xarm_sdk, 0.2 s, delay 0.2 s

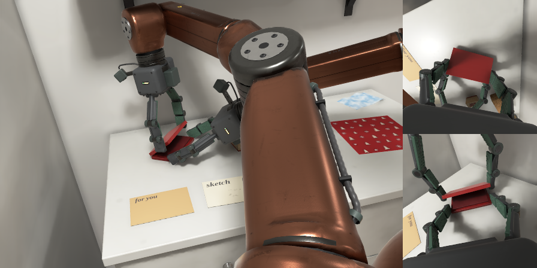R 751 230 877, 46 71 -53, 84 -54 0, 109. L 768 256 904, -7 -9 -99, 84 -55 -1, 110. Camera 71 301 1282, 86 -15 -48, -22 -97 -8
right.set_servo_cartesian([751.1, 230.2, 876.6, 179.9, -58.1, 57.4])
right.set_gripper_position(672)
left.set_servo_cartesian([767.6, 255.6, 903.7, -179.7, 6.6, 56.9])
left.set_gripper_position(675)

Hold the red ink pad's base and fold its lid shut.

right.set_servo_cartesian([751.6, 230.4, 875.4, 179.9, -58.0, 57.2])
right.set_gripper_position(622)
left.set_servo_cartesian([766.8, 255.2, 923.7, -180.1, 6.5, 56.9])
left.set_gripper_position(767)
